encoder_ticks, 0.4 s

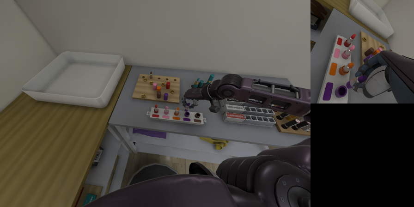R joints 97 90 -111 132 79 -43 2, 371 -246 92, 1 0 -100, 75 66 1, 9, tips 13 26 104, 20 49 105, 5 47 105, -8 35 47, -18 35 43. Torso joints 617. Head -14 54. Camera 120 -21 528, 56 -14 -81, -25 -97 0
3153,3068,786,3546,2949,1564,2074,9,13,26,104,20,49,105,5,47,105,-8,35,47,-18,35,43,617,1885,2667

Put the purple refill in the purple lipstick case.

3138,3099,780,3556,2957,1575,2029,0,13,40,100,19,44,103,5,40,102,-8,35,47,-18,35,43,617,1885,2667
